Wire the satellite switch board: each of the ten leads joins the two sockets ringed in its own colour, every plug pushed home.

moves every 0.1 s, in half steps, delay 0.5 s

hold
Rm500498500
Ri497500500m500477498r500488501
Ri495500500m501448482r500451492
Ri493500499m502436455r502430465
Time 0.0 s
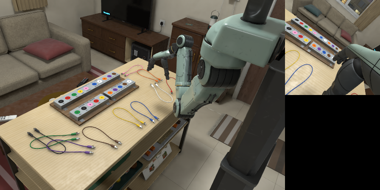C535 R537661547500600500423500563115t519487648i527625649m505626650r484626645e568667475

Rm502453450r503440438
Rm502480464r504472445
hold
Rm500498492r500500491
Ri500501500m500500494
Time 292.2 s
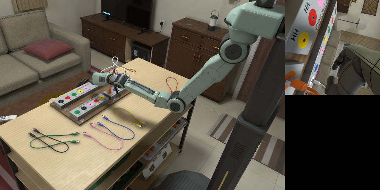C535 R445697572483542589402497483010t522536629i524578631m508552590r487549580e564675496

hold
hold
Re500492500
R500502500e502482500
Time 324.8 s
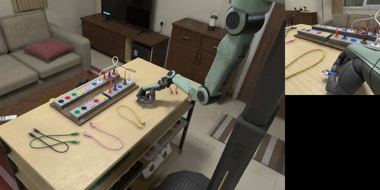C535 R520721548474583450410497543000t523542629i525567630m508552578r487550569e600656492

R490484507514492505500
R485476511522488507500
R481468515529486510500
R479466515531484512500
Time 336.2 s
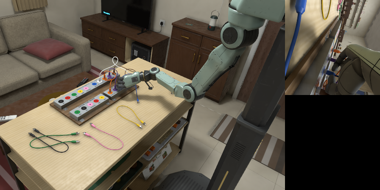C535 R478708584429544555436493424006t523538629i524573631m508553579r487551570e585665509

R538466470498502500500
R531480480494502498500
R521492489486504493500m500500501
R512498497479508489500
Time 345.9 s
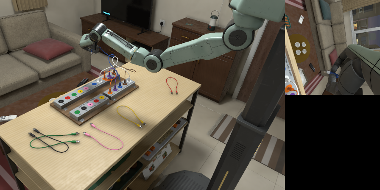C535 R432655588521577561405501531000t523542629i525566631m508554575r486552567e527624513

hold
hold
hold
hold
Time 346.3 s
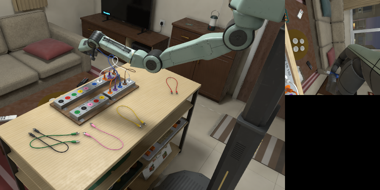C535 R430661588522573565405501531000t523542629i525566631m508554575r486552567e527625512

R502498500e498506500
Re498512500
R500500500500502500500e496516502
Re496518502
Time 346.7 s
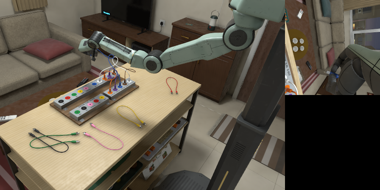C535 R430661588521572566405501530000t522542629i525566631m508554575r486552567e527625512

Re496520502
R500496500e496522502
Re496526502
Re496528504
Re494528504
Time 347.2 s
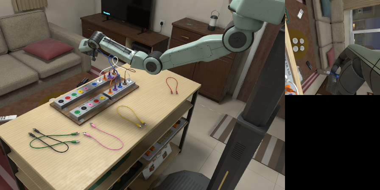C535 R431661588522572566405501531000t522542629i525566631m508554575r486552567e527628512

Re494528504
Re492528504
Re492528504
Re492528504
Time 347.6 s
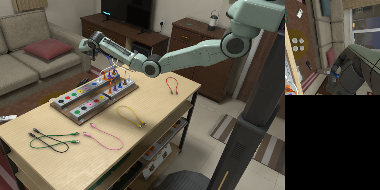C535 R431661588522572566405500531000t522542629i525566631m508554575r486552567e526633512

Re492526504
Re492524504
R500500500e492524504
Re492522504
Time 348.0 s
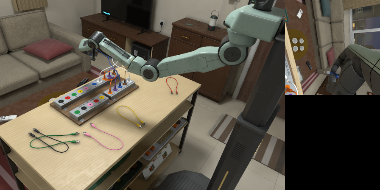C535 R430661588522572566405500531000t522542629i525566631m508554575r486552567e524639513

Re494518504
Re494516504
Re496514504
R500500500e496512502
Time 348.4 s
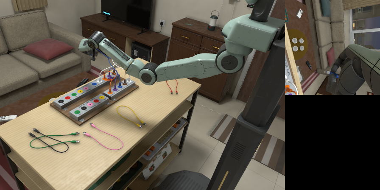C535 R430661588522572566405500531000t522542629i525566631m508554575r486552567e523645514

Re498508502
hold
Re500504502
hold
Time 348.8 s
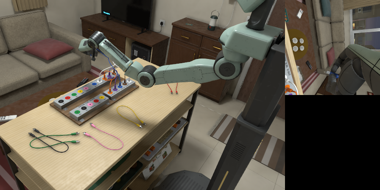C535 R431661588522572566405501531000t522542629i525566631m508554575r486552567e521650514

hold
hold
hold
hold
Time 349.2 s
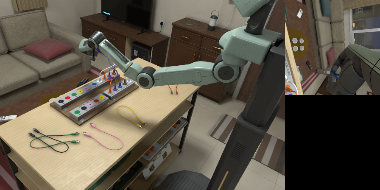C535 R430661588522572566405500531000t522542629i525566631m508554575r486552567e520651515

R500520496504500500500
R499540490508502500500
R499556484510504499500i501494496
R499560482512504499500t500504498
R499564482514504499500
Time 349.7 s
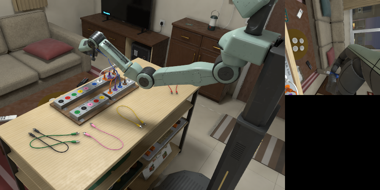C535 R431661588522572566405501531000t522542629i525566631m508554575r486552567e520652515

R499564482514504499500
R499564482514504499500t500505498
R501564482514504499500
R499564482514502499500
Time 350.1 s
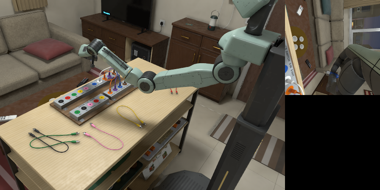C535 R430670586523568569406499533000t522542629i525566631m508554575r486552567e522657512

R499562482514502499500
R501554484510504499500
R499542488508502498500
R500522494t500506498i501493496r500500501
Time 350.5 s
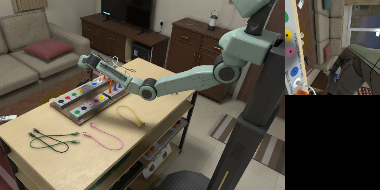C535 R430684582526560575407496536000t522541629i525566631m508554575r486552567e524664506

R502508498502500500500t500505498i501494496
hold
R500500500
hold
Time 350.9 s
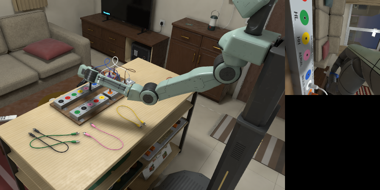C535 R430696579529553580408494537000t522541629i525566631m508554575r486552567e526669502

R500502502
R504516506502496498500
R505530512504494496500
R509534521506492494500
R511526527506492494500
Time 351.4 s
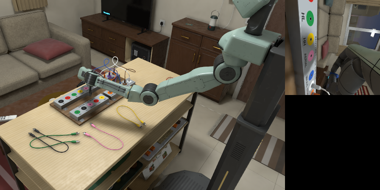C535 R430698578529551581408493537000t522541629i525566631m508554575r486552568e526669501

R511522527
R509516523
R507512516
R506510508
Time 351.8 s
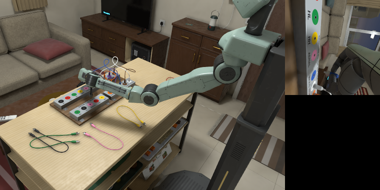C535 R431701580528550582407494535000t522541629i525566631m508554575r486552568e527670501

R502508504
R500508500
R500506500
R500508500
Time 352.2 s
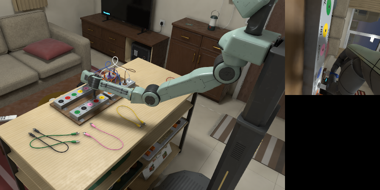C535 R433706586526547584405496532000t522541629i525566631m508554575r486552568e529672504

R500506500
R500504500
hold
R500504500
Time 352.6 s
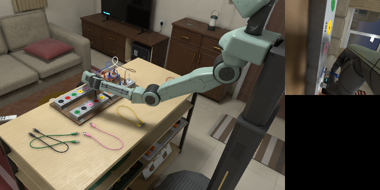C535 R434708587526547584405496532000t522541629i525566631m508554575r486552568e530672504

Rt501505498
Rt501506498
Rt502507497i502492495
Rt502510496i502490494m500500501
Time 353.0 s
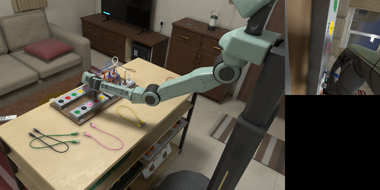C535 R434709587526547584405496532000t522541629i525566631m508554575r486552568e530672504

Rt502515493i503486491
R500504500t503517491i504483489
R500508498i504483489
R502514498t503518491
hold
R500512498
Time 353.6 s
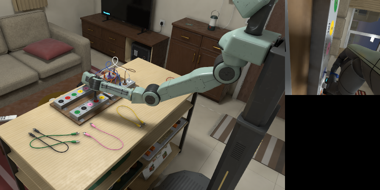C535 R434709587526547584405496532000t522541629i525566631m508554576r486552568e529672504

hold
hold
R502514500t504519490i504480486
R502518500t504521489i505479485m500500499
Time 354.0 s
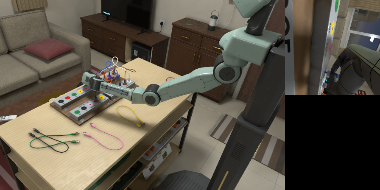C535 R434710587526547584405495532000t521542628i525566631m508554576r486552568e530672504

R504522500
R504526498t505521489
R504528498
R506530498
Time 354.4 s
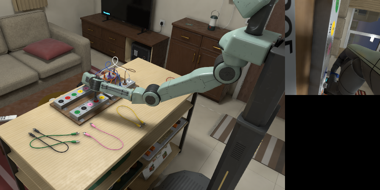C535 R434710587526547584405495532000t521542628i525566631m508554576r486552568e530672504

R506528500
R506532500
hold
hold
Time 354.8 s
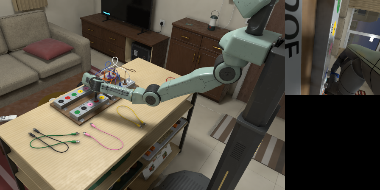C535 R434711586526547585405495532000t520543628i524567632m508554575r486552568e530672504

R504522500
R504514502
R502512502
hold
